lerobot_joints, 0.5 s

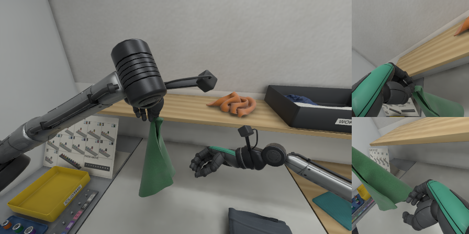R joints 44 61 -48 116 92 -42 46, 446 -66 1037, -26 78 -57, 96 23 -13, 22, tips 15 30 123, 21 66 125, 4 68 125, -12 69 122, -27 71 109. L joints 85 28 -58 122 34 -115 73, 469 59 1216, 34 6 -94, -93 -16 -34, 0, tips 19 -55 118, 21 -62 128, 5 -43 120, -13 -47 121, -27 -49 109. Torso joints 313. Base. Head 0 24. Camera 120 0 1398, 89 0 -46, 0 -100 0
{"right_j1.pos": 43.7, "right_j2.pos": 60.5, "right_j3.pos": -47.8, "right_j4.pos": 116.0, "right_j5.pos": 91.9, "right_j6.pos": -42.4, "right_j7.pos": 45.5, "right_grip.pos": 23, "right_thumb_x.pos": 15.4, "right_thumb_y.pos": 29.8, "right_thumb_z.pos": 123.5, "right_index_x.pos": 20.9, "right_index_y.pos": 65.9, "right_index_z.pos": 125.1, "right_middle_x.pos": 3.9, "right_middle_y.pos": 68.0, "right_middle_z.pos": 124.7, "right_ring_x.pos": -12.4, "right_ring_y.pos": 69.0, "right_ring_z.pos": 121.5, "right_little_x.pos": -27.4, "right_little_y.pos": 71.0, "right_little_z.pos": 109.2, "left_j1.pos": 84.8, "left_j2.pos": 28.1, "left_j3.pos": -58.4, "left_j4.pos": 122.4, "left_j5.pos": 34.2, "left_j6.pos": -115.5, "left_j7.pos": 72.7, "left_grip.pos": 0, "left_thumb_x.pos": 19.2, "left_thumb_y.pos": -55.3, "left_thumb_z.pos": 118.4, "left_index_x.pos": 21.3, "left_index_y.pos": -61.9, "left_index_z.pos": 127.6, "left_middle_x.pos": 4.7, "left_middle_y.pos": -42.6, "left_middle_z.pos": 119.8, "left_ring_x.pos": -12.9, "left_ring_y.pos": -47.2, "left_ring_z.pos": 121.3, "left_little_x.pos": -27.3, "left_little_y.pos": -49.4, "left_little_z.pos": 109.5, "t1.pos": 312.7, "forward.pos": 0.0, "left.pos": 0.0, "turn_left.pos": 0.0, "pan.pos": -0.1, "tilt.pos": 23.9}

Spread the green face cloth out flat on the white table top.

{"right_j1.pos": 42.4, "right_j2.pos": 50.3, "right_j3.pos": -50.3, "right_j4.pos": 110.0, "right_j5.pos": 92.7, "right_j6.pos": -40.4, "right_j7.pos": 48.7, "right_grip.pos": 29, "right_thumb_x.pos": 14.7, "right_thumb_y.pos": 25.5, "right_thumb_z.pos": 124.1, "right_index_x.pos": 20.9, "right_index_y.pos": 68.3, "right_index_z.pos": 125.0, "right_middle_x.pos": 3.8, "right_middle_y.pos": 68.2, "right_middle_z.pos": 124.9, "right_ring_x.pos": -12.4, "right_ring_y.pos": 68.9, "right_ring_z.pos": 121.6, "right_little_x.pos": -27.4, "right_little_y.pos": 71.2, "right_little_z.pos": 109.2, "left_j1.pos": 84.8, "left_j2.pos": 28.1, "left_j3.pos": -58.4, "left_j4.pos": 122.4, "left_j5.pos": 34.2, "left_j6.pos": -115.5, "left_j7.pos": 72.8, "left_grip.pos": 0, "left_thumb_x.pos": 19.8, "left_thumb_y.pos": -75.2, "left_thumb_z.pos": 105.0, "left_index_x.pos": 19.4, "left_index_y.pos": -32.6, "left_index_z.pos": 114.6, "left_middle_x.pos": 4.7, "left_middle_y.pos": -42.4, "left_middle_z.pos": 119.7, "left_ring_x.pos": -12.9, "left_ring_y.pos": -47.2, "left_ring_z.pos": 121.3, "left_little_x.pos": -27.2, "left_little_y.pos": -49.4, "left_little_z.pos": 109.5, "t1.pos": 312.8, "forward.pos": 0.0, "left.pos": 0.0, "turn_left.pos": 0.0, "pan.pos": 0.0, "tilt.pos": 24.0}
